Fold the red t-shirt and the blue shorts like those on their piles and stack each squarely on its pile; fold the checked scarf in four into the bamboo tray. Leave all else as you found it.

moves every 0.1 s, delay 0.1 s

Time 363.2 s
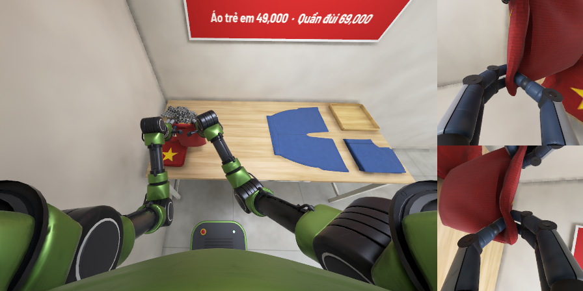C558 R465659381452550572472413541002t500488646i512507647m488507648e534644277 L436659380509550586495586450002t500512645i512492648m488493647e445653262 E500557

B520555501
B518550500
B516544500
B514537501
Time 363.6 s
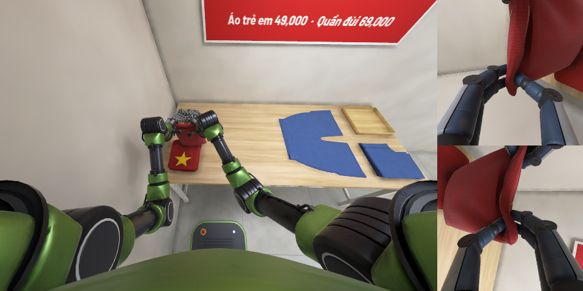C558 R465659381452550572472414542002t500488646i512507647m488507648e533644277 L436659380509550586495586450002t500512645i512492648m488493647e445653262 E500557

B512530501
B509523500
B505515500
B502507500
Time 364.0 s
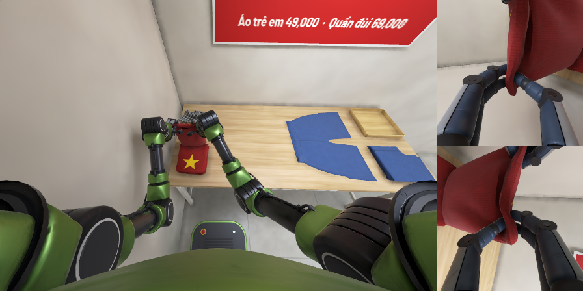C558 R466659381452550572472414542002t500488646i512507647m488507648e532644278 L436659380509550586495586450002t500512645i512492648m488493647e444653263 E500557

hold
hold
hold
hold
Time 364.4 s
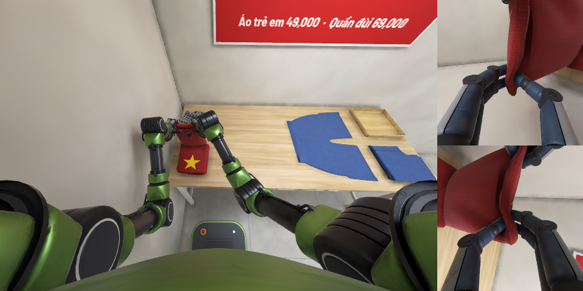C558 R465659381452550572472413541002t500488646i512507647m488507648e530644279 L436659380509550586495586450002t500512645i512492648m488493647e441653264 E500557

hold
hold
hold
hold
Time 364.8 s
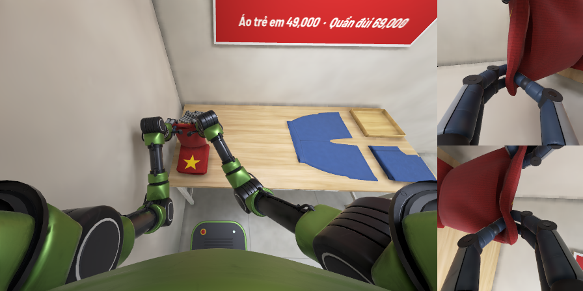C558 R465659381452550572472413541002t500488646i512507647m488507648e530644279 L436659380509550586495586450002t500512645i512492648m488493647e442653263 E500557

hold
hold
hold
hold
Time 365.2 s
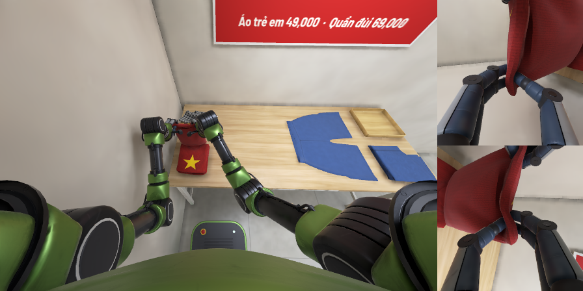C558 R465659381452550572472413541002t500488646i512507647m488507648e530644279 L435659380509550586495586450002t500512645i512492648m488493647e441653264 E500557

hold
hold
hold
hold
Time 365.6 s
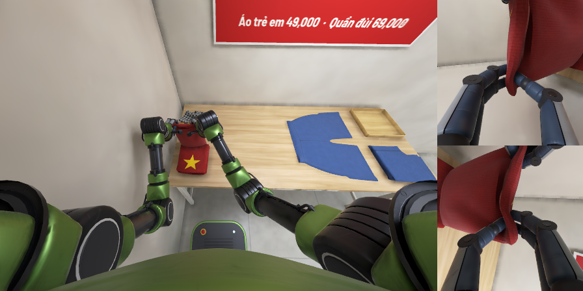C558 R465659381452550572472413541002t500488646i512507647m488507648e530644279 L435659380509550586495586450002t500512645i512492648m488493647e441653264 E500557

hold
hold
hold
hold
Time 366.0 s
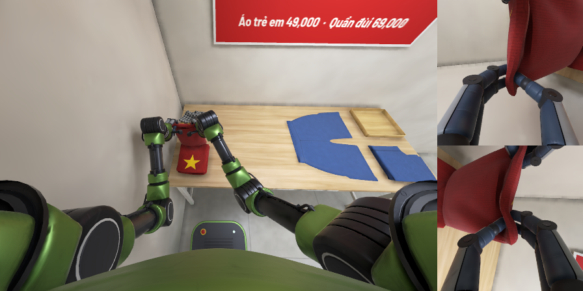C558 R465659381452550572472413541002t500488646i512507647m488507648e530644279 L435659380509550586495586450002t500512645i512492648m488493647e441653264 E500557

hold
hold
hold
hold
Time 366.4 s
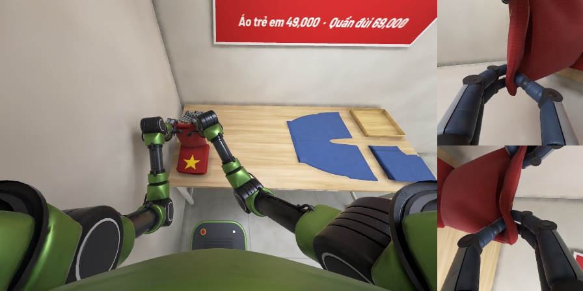C558 R465659381452550572472413541002t500488646i512507647m488507648e530644279 L435659380509550586495586450002t500512645i512492648m488493647e441653264 E500557

hold
hold
hold
hold
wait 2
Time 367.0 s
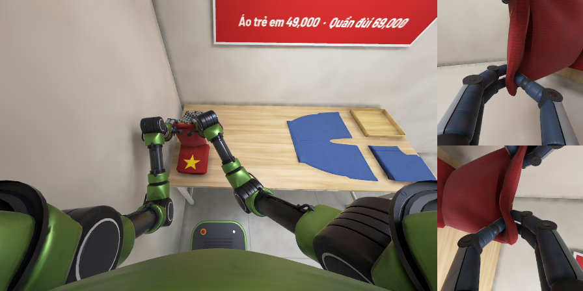C558 R465659381452550572472413541002t500488646i512507647m488507648e530644279 L435659380509550586495586450002t500512645i512492648m488493647e441653264 E500557

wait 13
R501500503 L501500503
R501502507 L501502508
R502505513 L501505513500501500500
R502509515 L502508516
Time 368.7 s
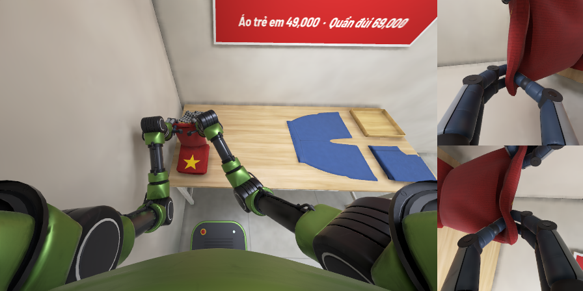C558 R465659383452550572472413541002t500488646i512507647m488507648e530644280 L435660382509550586495587450002t500512645i512492648m488493647e441653265 E500557

R502513512500501500500 L502512513501501500500
R502517506501501501500 L502516507
R502522498 L502522498
R502525492 L502525492502500500500
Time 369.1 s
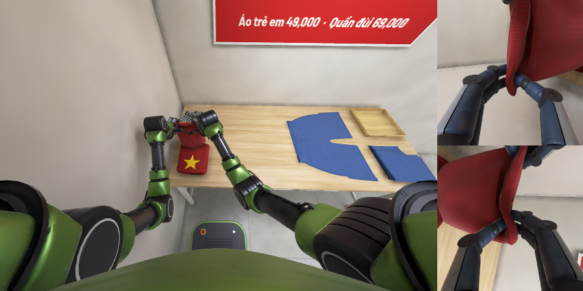C558 R465664386452550573473413541002t500488646i512507647m488507648e530642281 L436664386510550586495587451002t500512645i512492648m488493647e441652266 E500557

R502526488502500501500 L502526488
R502526485502500501500 L502525485503500500500
R502524484503500502500 L501524484503500500500
R502523482503500502500 L501523482503500500500
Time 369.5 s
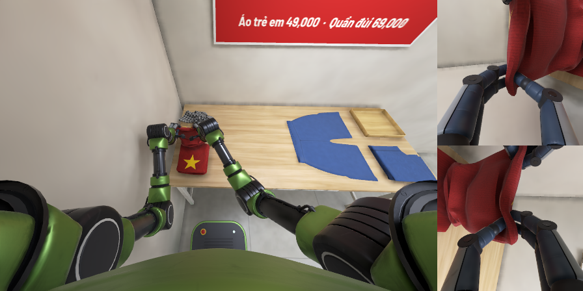C558 R465673383452548574474412540002t500488646i512507647m488507648e532645277 L436672383510548587495588453002t500512645i512492648m488492647e442654261 E500557

R502522481503500502500 L501522480503500500500
R502521479503500502500 L502521478503500500500
R502520476 L502520476503500500500
R502519475502500502500 L502519475503500500500
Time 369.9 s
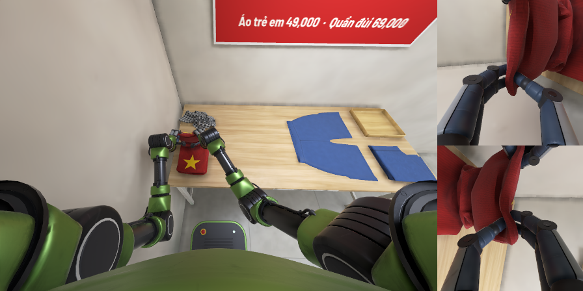C558 R466680377451544575476410537002t500488646i512507647m488507648e535649271 L436680377510545589495589455002t500512645i512492648m488492647e443655252 E500557

R502516475503500502500 L502516475503500499500
R502514477 L502514477503500499500
R502511480502500501500 L502510481
R501507485 L501507485502500500500
